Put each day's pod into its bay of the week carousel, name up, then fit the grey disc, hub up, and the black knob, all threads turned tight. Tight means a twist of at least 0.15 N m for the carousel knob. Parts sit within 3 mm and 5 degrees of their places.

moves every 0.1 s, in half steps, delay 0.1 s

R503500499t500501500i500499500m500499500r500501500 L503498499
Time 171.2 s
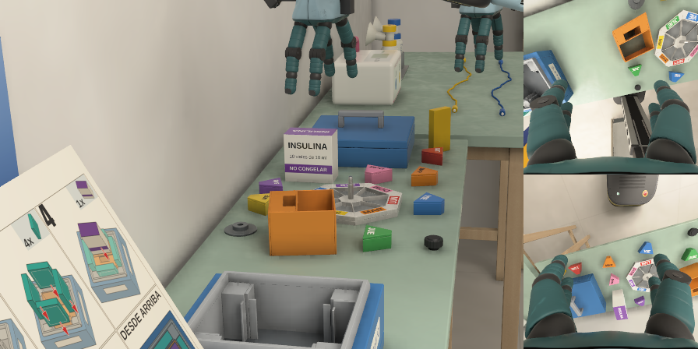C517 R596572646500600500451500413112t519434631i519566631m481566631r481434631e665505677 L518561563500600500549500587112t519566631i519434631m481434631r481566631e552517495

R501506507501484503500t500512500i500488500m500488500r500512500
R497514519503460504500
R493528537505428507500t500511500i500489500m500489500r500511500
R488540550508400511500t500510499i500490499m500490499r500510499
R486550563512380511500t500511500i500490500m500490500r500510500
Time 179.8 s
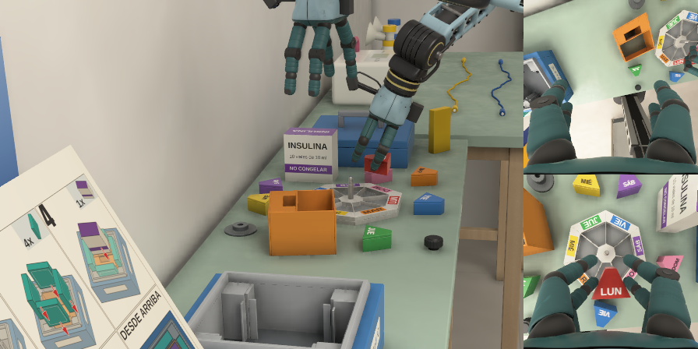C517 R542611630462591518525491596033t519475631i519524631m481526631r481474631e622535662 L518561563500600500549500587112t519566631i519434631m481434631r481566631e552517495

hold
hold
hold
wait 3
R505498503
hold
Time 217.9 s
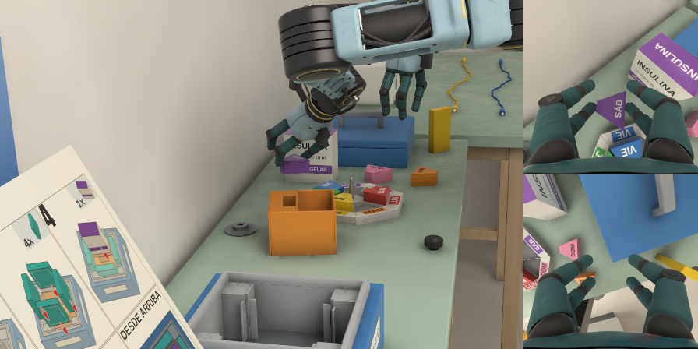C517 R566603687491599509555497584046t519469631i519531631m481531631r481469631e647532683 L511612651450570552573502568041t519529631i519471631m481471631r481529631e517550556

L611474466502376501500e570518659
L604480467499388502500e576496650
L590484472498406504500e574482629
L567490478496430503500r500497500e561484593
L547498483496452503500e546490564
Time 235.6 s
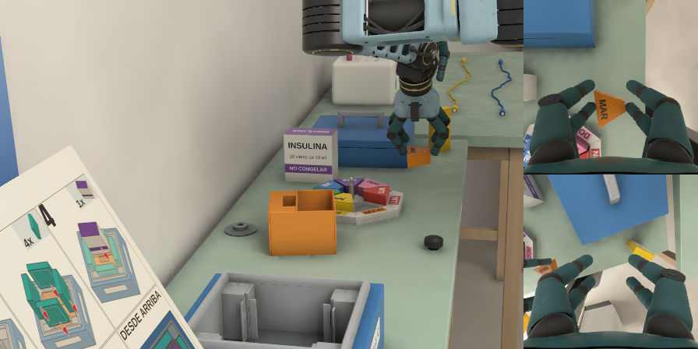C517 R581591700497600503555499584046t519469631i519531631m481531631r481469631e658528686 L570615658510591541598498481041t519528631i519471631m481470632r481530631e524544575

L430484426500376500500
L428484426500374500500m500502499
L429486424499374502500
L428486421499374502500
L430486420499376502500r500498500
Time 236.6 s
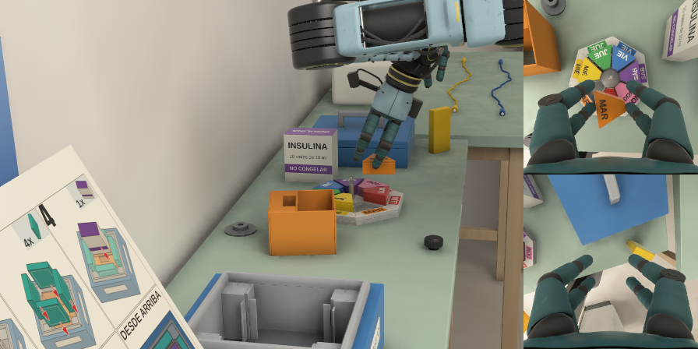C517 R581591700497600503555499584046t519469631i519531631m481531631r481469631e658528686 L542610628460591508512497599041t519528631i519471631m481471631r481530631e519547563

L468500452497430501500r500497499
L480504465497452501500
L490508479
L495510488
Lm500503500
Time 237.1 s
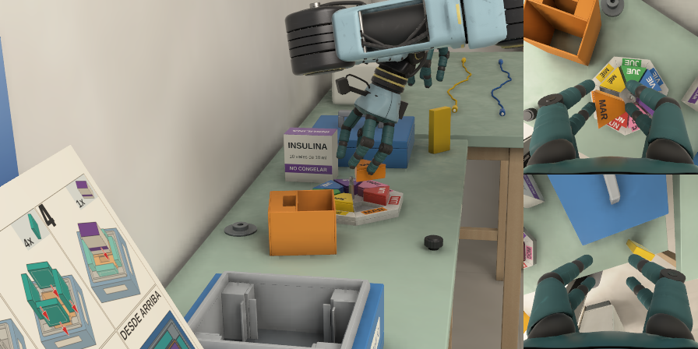C517 R581591700497600503555499584046t519469631i519531631m481531631r481469631e658528686 L536610619460591491473498596041t519528631i519471631m481471631r481529631e518548560

L501504498500498500500
L501502498
hold
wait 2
L501514498r500497500
L501530498499498497500m500503499
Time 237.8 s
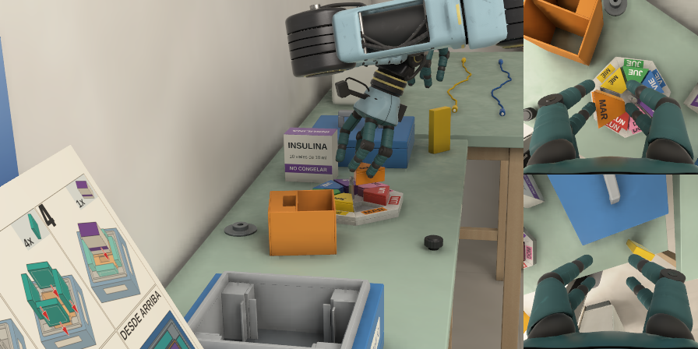C517 R581591700497600503555499584046t519469631i519531631m481531631r481469631e658528686 L536611619460591490471498596041t519528631i519471631m481471631r481529631e518549560

L503544499
L502550501
L502548501
L500542500m500503500
L500532500
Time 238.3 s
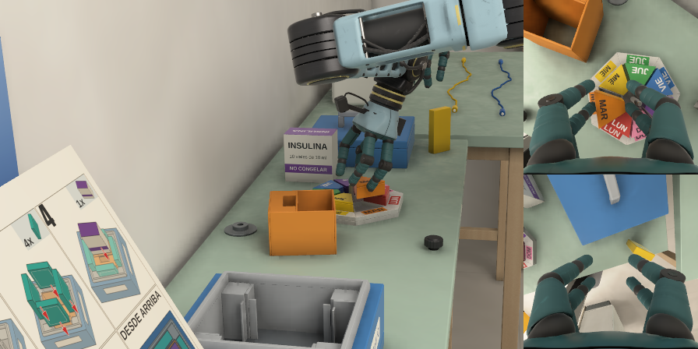C517 R581591700497600503555499584046t519469631i519531631m481531631r481469631e658528686 L536619620462592489471499596041t519528631i519471631m481471631r481529631e519552561

L500526500m500504500
L500522500
L501520498t500505500i500496500m500499499r500501500
L501514498m500498499r500502500
Lm500497499r500503500
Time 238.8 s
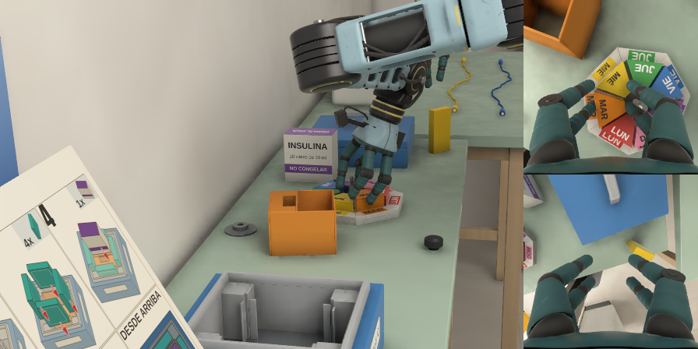C517 R581591700497600503555499584046t519469631i519531631m481531631r481469631e658528686 L536624620462592489471499596042t519529631i519471631m481471631r481529631e520554562

Lr500503500
Lm500498500
Lm500498501
Lr500502500
Lr500502500
Lr500503500
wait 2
L502480496r500503500
L503458495
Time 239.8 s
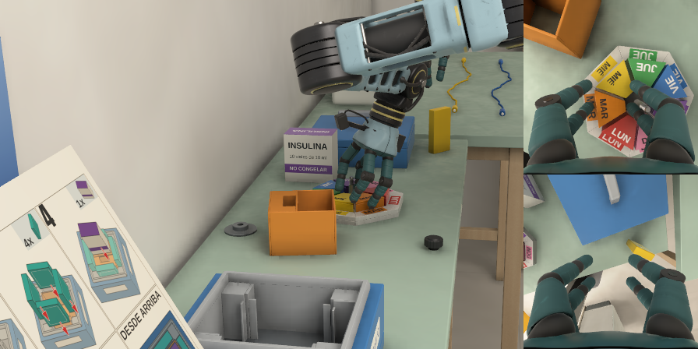C517 R581591700497600503555499584046t519469631i519531631m481531631r481469631e658528686 L536625620462592489471499596050t519533631i519468631m481467631r481532631e520555562

L504434493r500503500
L500420491502496501500t500495500i500505500m500505500r500496500
L481422488510476498500
L460434486521450497500t500495500m500505500
L435452483532422494500t500499500i500501500r500498500
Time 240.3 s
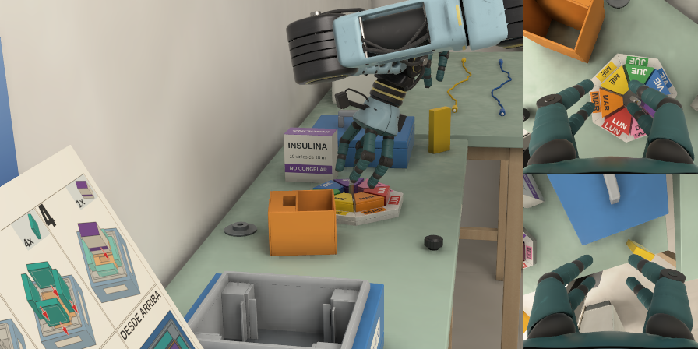C517 R581591700497600503555499584046t519469631i519531631m481531631r481469631e658528686 L535613619462592490466496594042t519529631i519471631m481470631r481531631e517549558

L419466479538404492500t500493498i500509498m500510497r500490498
L409478476540394491500t500499500i500501500m500501500r500498500
L407486476538388490500r500499500e490492430
L407492476537386489500
L407496476533384488500
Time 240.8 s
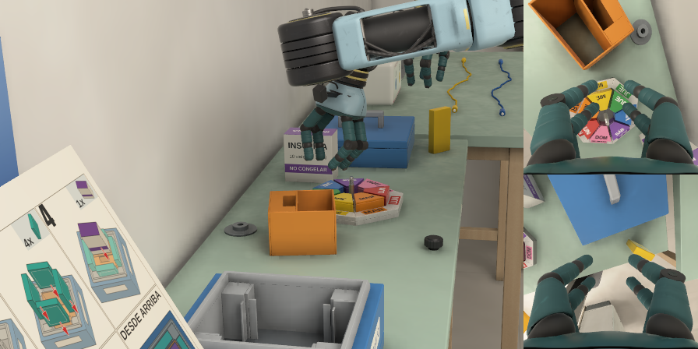C517 R581591700497600503555499584046t519469631i519531631m481531631r481469631e658528686 L521608615472596492420482558035t519526631i519474630m481474631r481526631e515548546

L406500477530384488500t500501500m500499500
L404504476527384487500
L406510477524384488500
L407514476521382486500
L406524477518382487500
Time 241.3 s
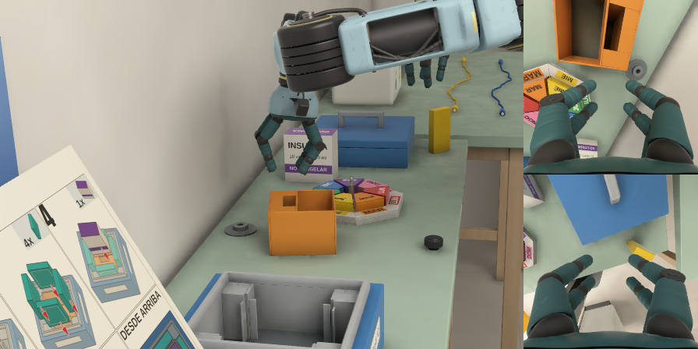C517 R581591700497600503555499584046t519469631i519531631m481531631r481469631e658528686 L501608611487599496404487474039t519528631i519473631m481473631r481527631e515549536

L409532476514386485500
L420544480511400488500
L437550484508418488500
L459548488505446494500
L479542494504468497500
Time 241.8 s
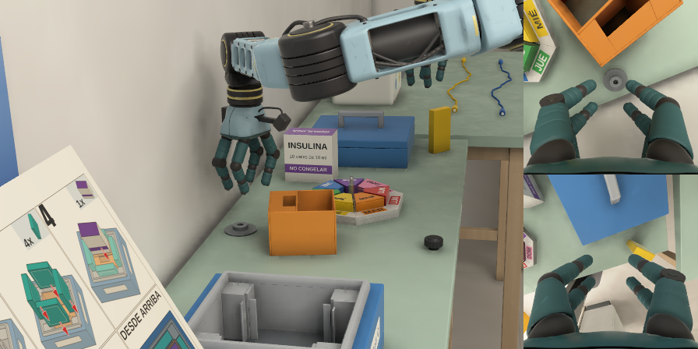C517 R581591700497600503555499584046t519469631i519531631m481531631r481469631e658528686 L486615607498600499439498420039t519528631i519473631m481473631r481527631e516551537

L493530496
L499522497
L503512499
hold
hold
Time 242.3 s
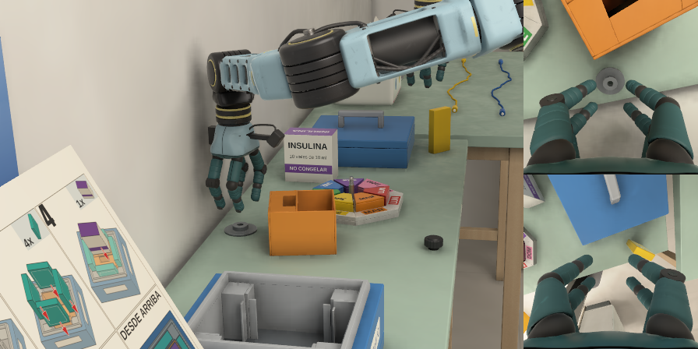C517 R581591700497600503555499584046t519469631i519531631m481531631r481469631e658528686 L484621607500600500451500413039t519528631i519473631m481473631r481527631e516554538

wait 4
L504498500
hold
hold
hold
L504514500
L505530498498500499500
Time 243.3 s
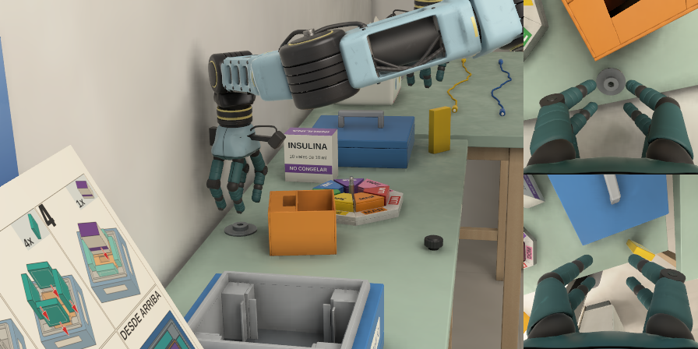C517 R581591700497600503555499584046t519469631i519531631m481531631r481469631e658528686 L484621607500600500451500413039t519528631i519473631m481473631r481527631e516554538

L505546498
L504552497
L503546499
L501536498t500499500i500501500m500501500r500499500
L503524499t500496499i500506499m500507498r500494499
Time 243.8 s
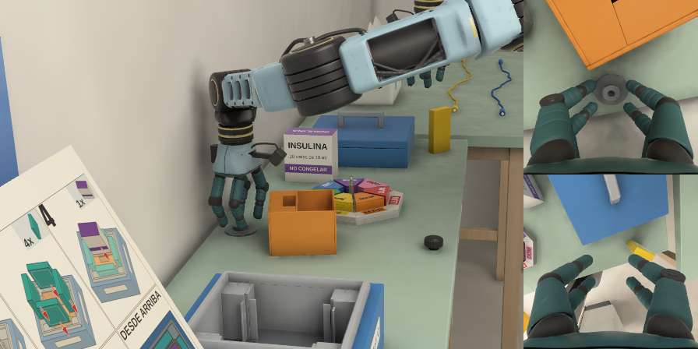C517 R581591700497600503555499584046t519469631i519531631m481531631r481469631e658528686 L484630607501600499451500413039t519528631i519473631m481473631r481527631e517556540

L503514499t500499500i500500501m500501500r500500501
Lt500496499i500505499m500506499r500495499
Lt500500501i500499501m500498501r500501501
Li500499500
Lt500496500i500504500m500504500
Lt500497500i500502500m500502500r500500501
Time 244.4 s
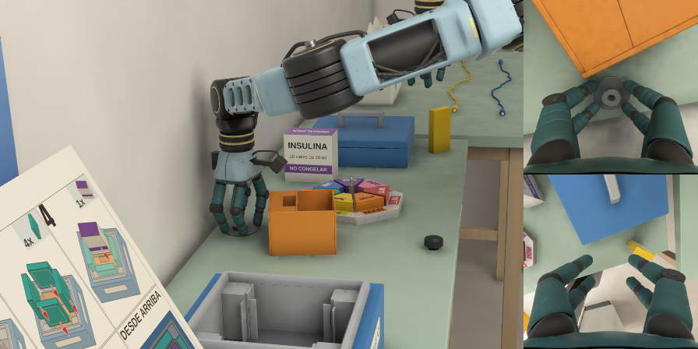C517 R581591700497600503555499584046t519469631i519531631m481531631r481469631e658528686 L484632607500600499451499413029t519523631i519478631m481477631r481524631e517558540

Lt500496499i500506499m500506499r500494499
Lt500496498i500507498m500507498r500492498
hold
L503494499t500496499
L503486499
L503464499e496480496
L501444498
L502438496
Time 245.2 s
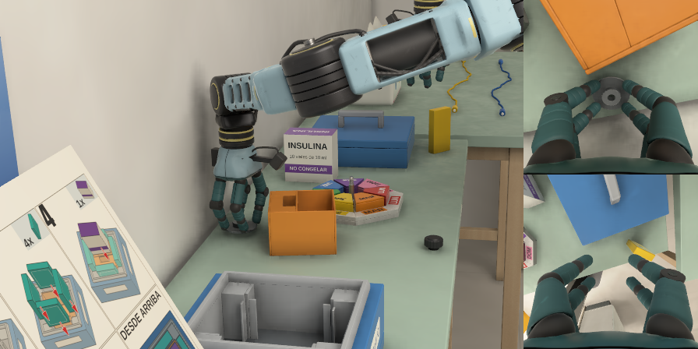C517 R581591700497600503555499584046t519469631i519531631m481531631r481469631e658528686 L484630607500600499451500413028t519523631i519478631m481477631r481524631e517557540

L504444497
L504462497
hold
hold
hold
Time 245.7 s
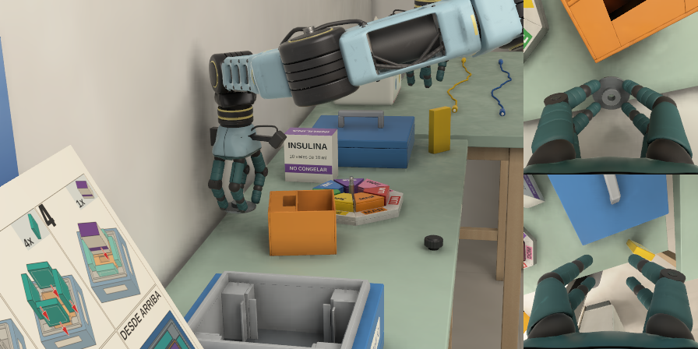C517 R581591700497600503555499584046t519469631i519531631m481531631r481469631e658528686 L484621607500600499451500413028t519523631i519478631m481477631r481524631e516553538

hold
L506468501500502500500
L513436505
L537404516500508500500
L566390529500512500500
L602406547500520500500
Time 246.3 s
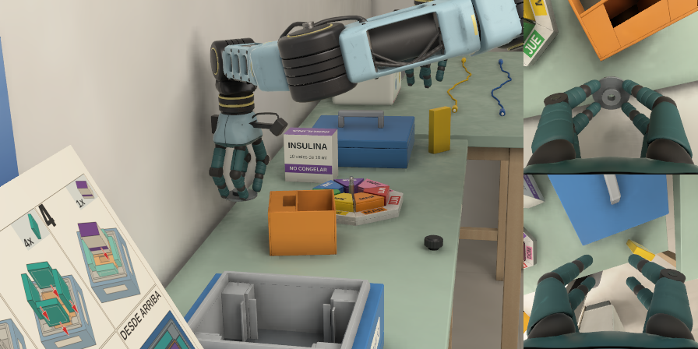C517 R581591700497600503555499584046t519469631i519531631m481531631r481469631e658528686 L487612608500600500449500414028t519523631i519478631m481477631r481524631e515549537

L628434558500524500500
L646470567498528499500
L653500570498530499500
L655526571499530497500
L649540568501530498500
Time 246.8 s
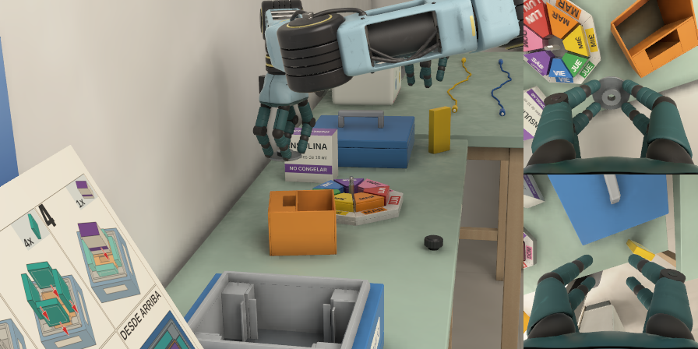C517 R581591700497600503555499584046t519469631i519531631m481531631r481469631e658528686 L511603620499600499436499423028t519523631i519478631m481477631r481524631e515550545

L632548558501526498500
L611546547501520498500e517524564
L580540533501514498500
L552532522501510498500
L529524510
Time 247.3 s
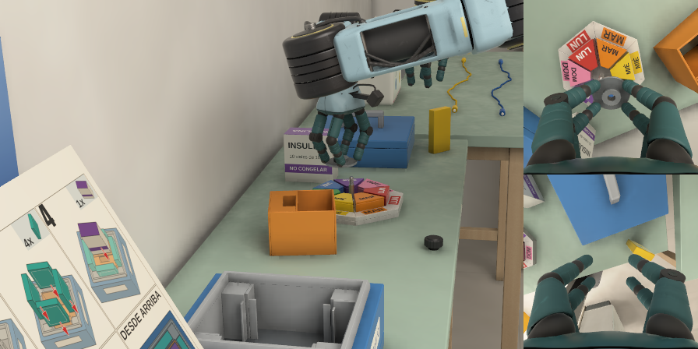C517 R581591700497600503555499584046t519469631i519531631m481531631r481469631e658528686 L532611630500600499426499433028t519523631i519478631m481477631r481524631e518554555

L513518505
hold
hold
hold
hold
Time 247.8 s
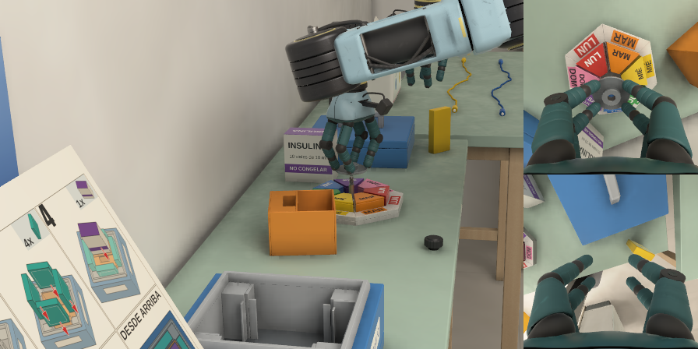C517 R581591700497600503555499584046t519469631i519531631m481531631r481469631e658528686 L535614631500600499424500435028t519523631i519478631m481477631r481524631e519556557

hold
hold
hold
L500500496
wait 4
L501504498499500502500
L503508499
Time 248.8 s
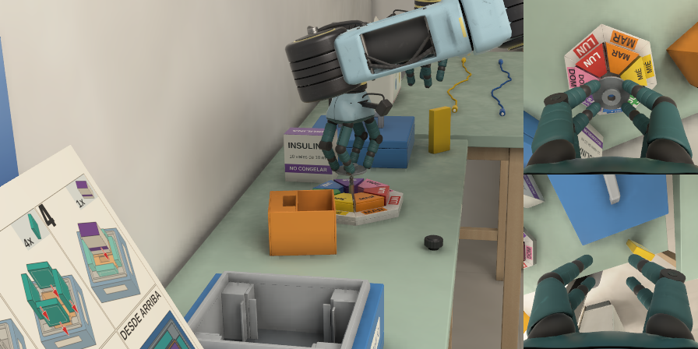C517 R581591700497600503555499584046t519469631i519531631m481531631r481469631e658528686 L535615631500600499424500435028t519523631i519478631m481477631r481524631e519556556

L503512499
L503514499
L501518498
L501522498
L501524498
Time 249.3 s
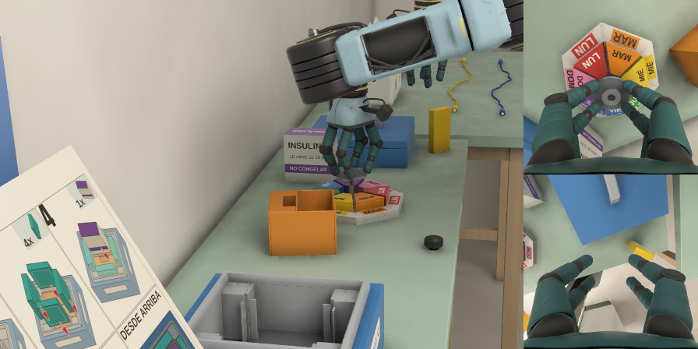C517 R581591700497600503555499584046t519469631i519531631m481531631r481469631e658528686 L535617631500600499424499435028t519523631i519478631m481477631r481524631e519556557

L501522498
L501520498
L501520498502500501500
L502516496
L502514496
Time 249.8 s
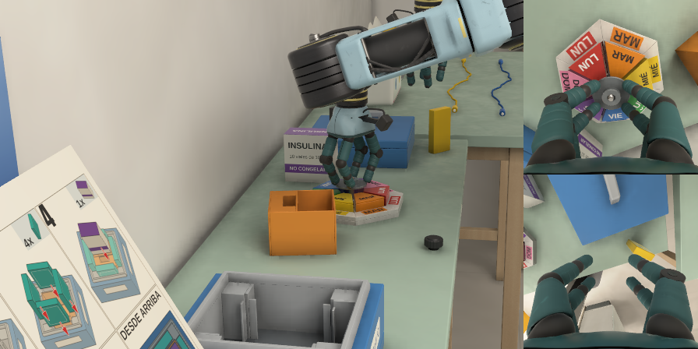C517 R581591700497600503555499584046t519469631i519531631m481531631r481469631e658528686 L535622631500600499424499435028t519523631i519478631m481477631r481524631e520558557

Lt500499499i500502499m500504499r500495499
Lt500503500i500497500m500498500r500501500
L501500498t500506500i500494500m500495500r500504500
Li500493501m500494500r500505500
hold
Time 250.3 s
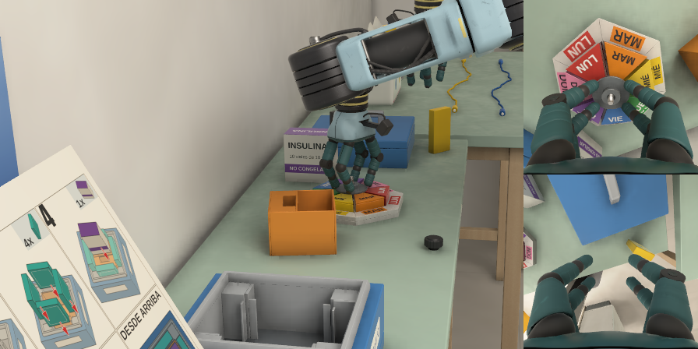C517 R581591700497600503555499584046t519469631i519531631m481531631r481469631e658528686 L535623631499600499424499435035t519526631i519475631m481475631r481525631e520559557

hold
Li500499500m500499500
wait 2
L501486498
L501470498
L501452498
L501440498
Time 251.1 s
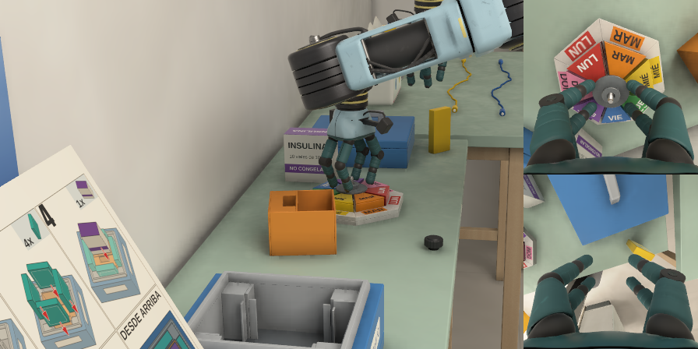C517 R581591700497600503555499584046t519469631i519531631m481531631r481469631e658528686 L535621631499600500424499435041t519528631i519472631m481471631r481529631e519558556

L501434498
L501434498
L501442498
L501454498
hold
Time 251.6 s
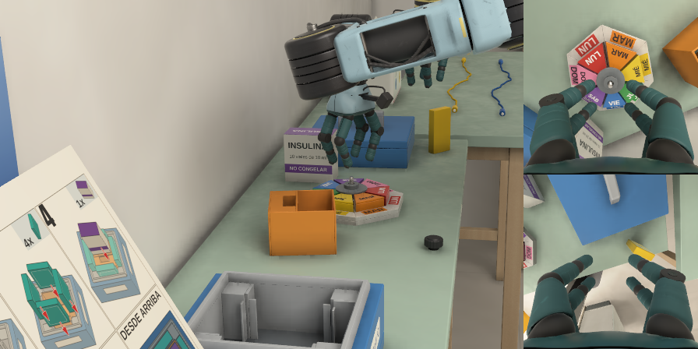C517 R581591700497600503555499584046t519469631i519531631m481531631r481469631e658528686 L535610631499600500424499435041t519528631i519472631m481471631r481529631e518554556

hold
L503494499
hold
hold
hold
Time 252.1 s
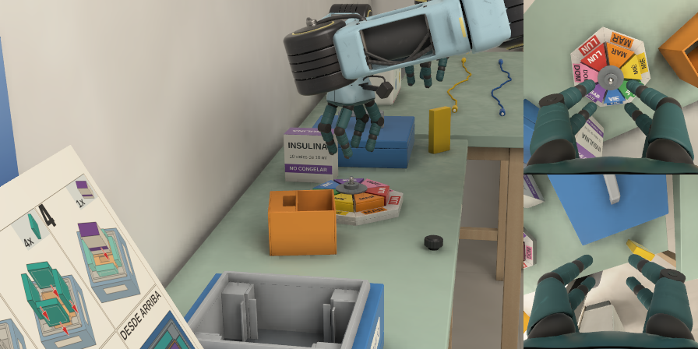C517 R581591700497600503555499584046t519469631i519531631m481531631r481469631e658528686 L535607631499600499424499435041t519528631i519472631m481471631r481529631e518553557

B496501505
B484504519
R503496495500500500500 B471506534
B466507540
B472506533
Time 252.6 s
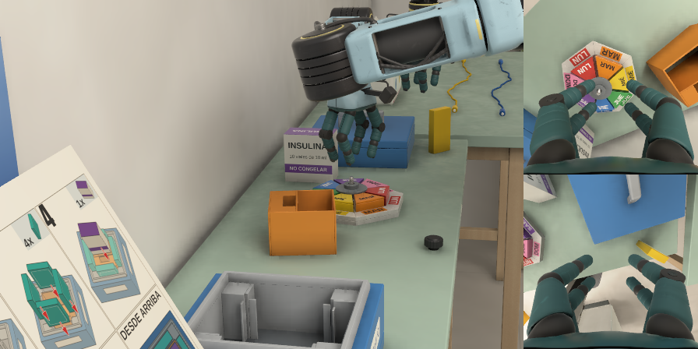C517 R576591690497600502549499587046t519469631i519531631m481531631r481469631e656528682 L535607619499600499428499430041t519528631i519472631m481471631r481529631e521553545

hold
hold
hold
hold
R504496493
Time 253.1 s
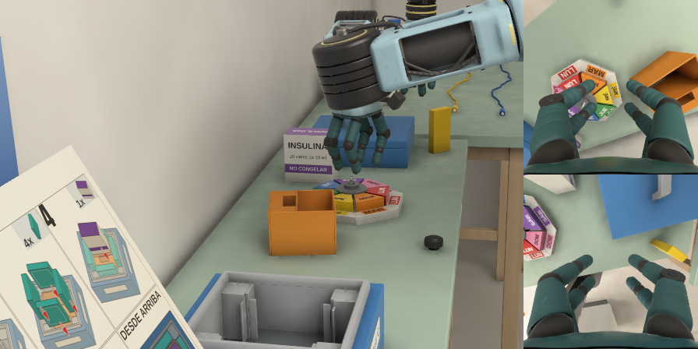C517 R574592683497600502546499589046t519469631i519531631m481531631r481469631e652528676 L535607610500600499431499427041t519528631i519472631m481471631r481529631e527553533

hold
hold
hold
hold
hold
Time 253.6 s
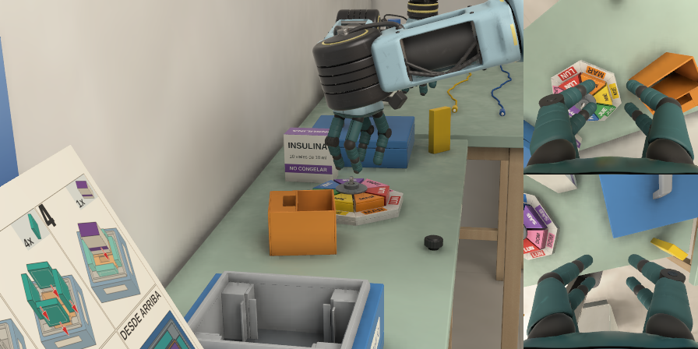C517 R574591682497600503546499589046t519469631i519531631m481531631r481469631e652528676 L536607608500600499431499427041t519528631i519472631m481471631r481529631e526553533

hold
hold
L522504475500510500500t500494500i500505500m500505500r500495500
L540514451500522500500t500491500
L565526421500538500500t500496500i500505500r500495500
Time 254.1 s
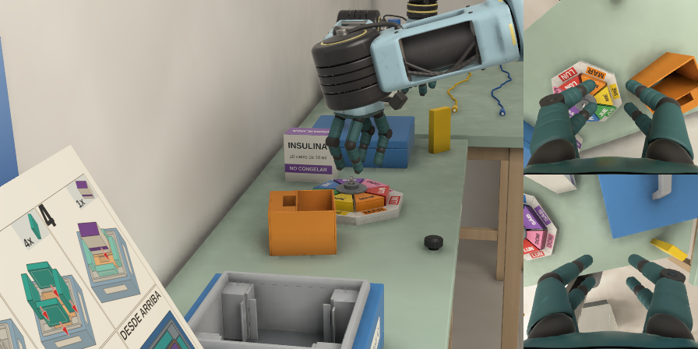C517 R574591682497600503546499589046t519469631i519531631m481531631r481469631e652528676 L537607607499600499430499429036t519526631i519473631m481473631r481527631e526553532

L583532397500550500500t500496500i500505500m500505500r500495500
L598538381501556498500i500505500m500505500r500495500
L602540377499558497500
L592540389499552497500t500498500i500505499m500504499r500495499
L578536407498544499500t500501500i500501500m500500501r500499500
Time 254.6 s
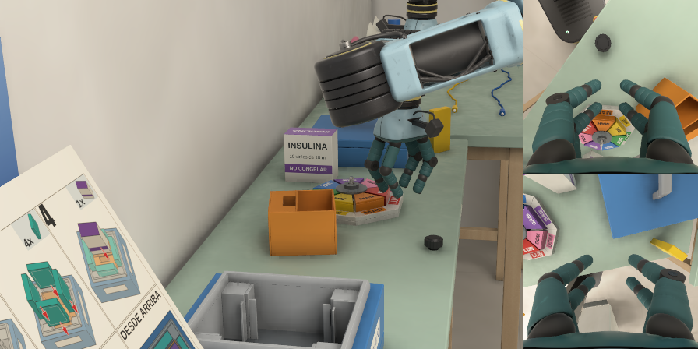C517 R574591682497600503546499589046t519469631i519531631m481531631r481469631e652528676 L553614588499600501411499455024t519520631i519480631m481480631r481520631e527555517

L557530432498532499500t500497500i500505499m500505499r500495499
L539524455498522499500t500501500i500499500m500499500r500501500
L522520475t500497500i500505499m500505499r500496499
L513518488t500501501i500498501m500499501r500502501
hold
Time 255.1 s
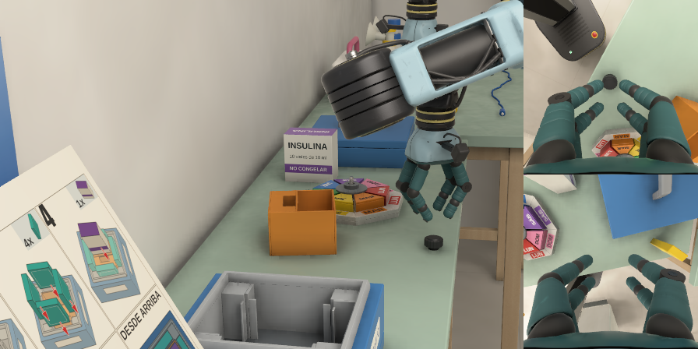C517 R574591682497600503546499589046t519469631i519531631m481531631r481469631e652528676 L562619577499600500404500472019t519518631i519484630m481483630r481517630e528556509

hold
hold
L501500498i500499500m500499500
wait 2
L501516498500502500500
L502534501
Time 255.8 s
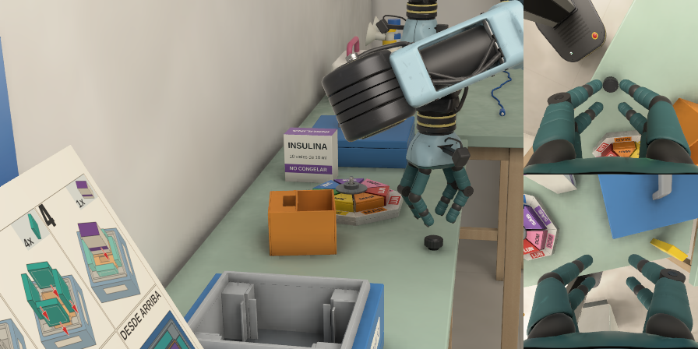C517 R574591682497600503546499589046t519469631i519531631m481531631r481469631e652528676 L562620577500600500404500473022t519519632i519481631m481481631r481519631e529557509

L502548501e502512505
L502554501
L501546498
L501536498t500498500i500501500m500501500r500499500
L501524498t500495498i500507498m500507498r500493498
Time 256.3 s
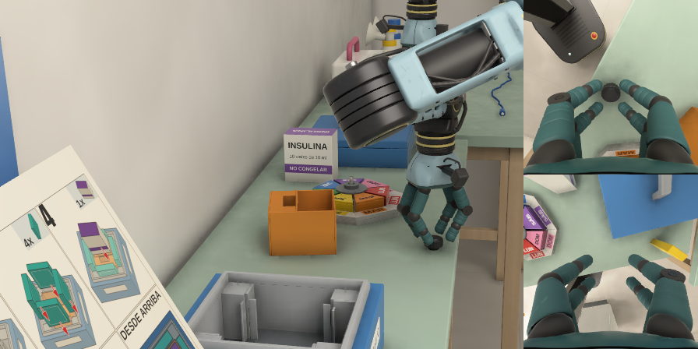C517 R574591682497600503546499589046t519469631i519531631m481531631r481469631e652528676 L562629577500600500404500474022t519519632i519481631m481481631r481519631e529559510

L503514499t500496500i500504500m500503500r500497500
L503508499t500495499i500508498m500508498r500493498
Lt500501500i500499500m500499500r500501500
Lt500501500i500499500m500499500
Lt500496501i500503501m500503501r500497501
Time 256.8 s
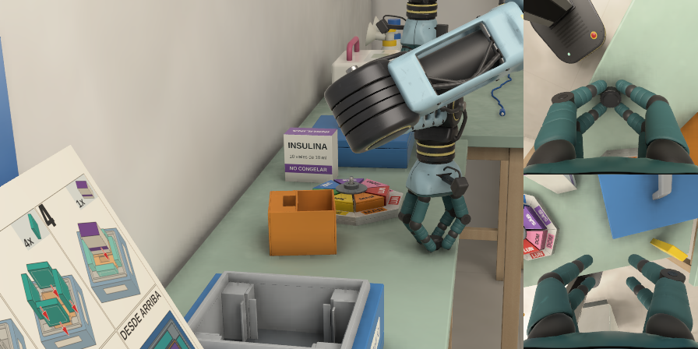C517 R574591682497600503546499589046t519469631i519531631m481531631r481469631e652528676 L562632577500600500404500473012t519515631i519486630m481486630r481514630e530561510

Lt500496501i500503501m500503501r500497501
Lt500495500i500504500m500504500
Lt500498499i500501499m500502499r500499499
Lt500495497i500508496m500508496r500492496
Lt500491495i500515493m500515493r500485493
